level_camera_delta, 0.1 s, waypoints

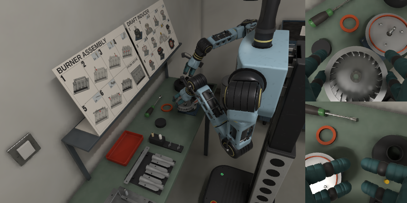R 120 690 1109, -49 87 12, 23 0 97, 12, tips 19 -14 109, 19 14 109, -19 15 109, -19 -14 109. L 77 698 871, -24 82 52, 91 0 41, 84, tips 19 50 131, 19 -50 131, -19 -54 131, -19 53 131. Base. Camera 876, -8 62 78, 99 13 0

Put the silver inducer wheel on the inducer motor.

R500500499500500500501t500500501i500501500m500500500r500499500 L499500500500500500501t500500500i500500500m500546495r500455495 B500496500
